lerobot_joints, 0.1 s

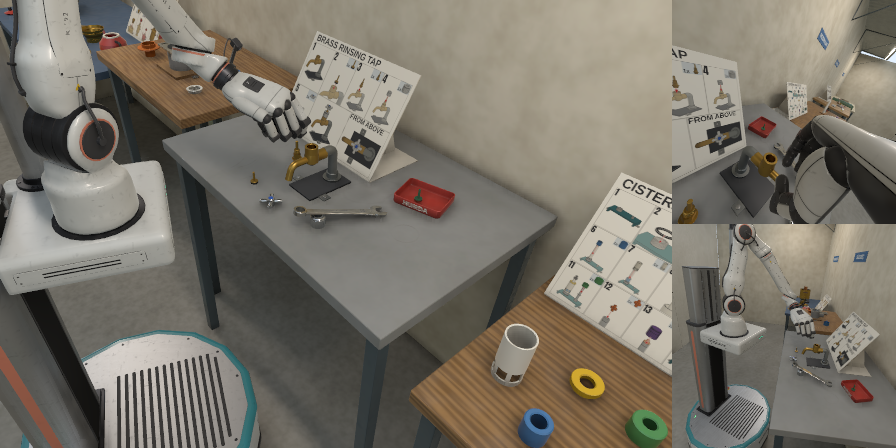R joints -45 3 140 -90 63 135, 489 157 987, 34 1 -94, 65 -72 23, 5, tips 25 47 155, 25 86 156, 9 61 105, -14 57 94, -30 56 85. Torso joints 561. Base. Camera 223 -875 1570, 28 73 -62, 94 -33 4
{"j1.pos": -44.6, "j2.pos": 3.3, "j3.pos": 139.9, "j4.pos": -90.5, "j5.pos": 62.9, "j6.pos": 135.0, "grip.pos": 4, "thumb_x.pos": 24.6, "thumb_y.pos": 47.4, "thumb_z.pos": 154.8, "index_x.pos": 25.1, "index_y.pos": 85.8, "index_z.pos": 156.3, "middle_x.pos": 9.1, "middle_y.pos": 61.3, "middle_z.pos": 104.9, "ring_x.pos": -14.0, "ring_y.pos": 57.4, "ring_z.pos": 94.0, "little_x.pos": -29.9, "little_y.pos": 55.5, "little_z.pos": 84.6, "t1.pos": 560.9, "forward.pos": 0.0, "left.pos": 0.0, "turn_left.pos": 0.0}

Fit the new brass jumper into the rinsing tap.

{"j1.pos": -48.9, "j2.pos": 6.7, "j3.pos": 139.6, "j4.pos": -83.2, "j5.pos": 62.4, "j6.pos": 130.5, "grip.pos": 3, "thumb_x.pos": 24.5, "thumb_y.pos": 47.6, "thumb_z.pos": 154.6, "index_x.pos": 24.7, "index_y.pos": 85.6, "index_z.pos": 156.2, "middle_x.pos": 8.9, "middle_y.pos": 61.5, "middle_z.pos": 104.9, "ring_x.pos": -14.2, "ring_y.pos": 57.4, "ring_z.pos": 93.5, "little_x.pos": -30.2, "little_y.pos": 55.6, "little_z.pos": 84.3, "t1.pos": 560.9, "forward.pos": 0.1, "left.pos": -0.1, "turn_left.pos": 0.0}
